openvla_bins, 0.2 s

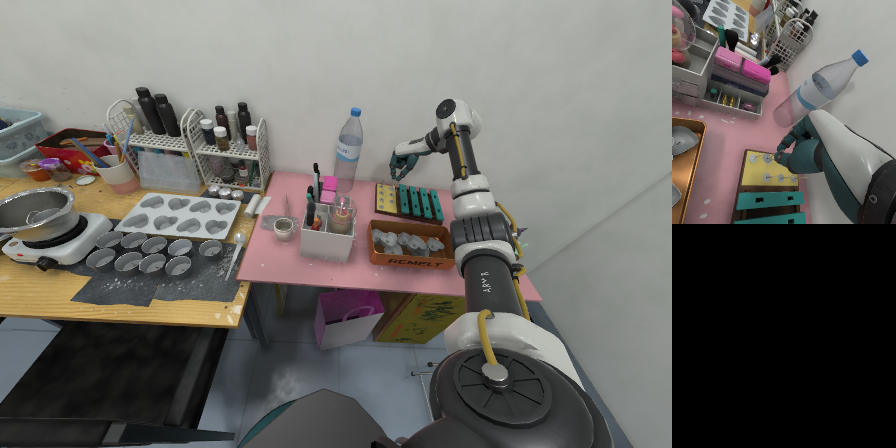R 198 -154 725, -13 68 72, -87 -43 24, 0, tips 15 41 125, 17 55 126, 6 44 70, -10 41 62, -22 40 57. Base. Head -38 36. Camera 543, 13 -69 -72

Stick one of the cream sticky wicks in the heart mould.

103 110 109 128 122 121 0 128 128 128 128 128 128 128 128 128 128 128 128 128 128 128 128 128 128 128 128
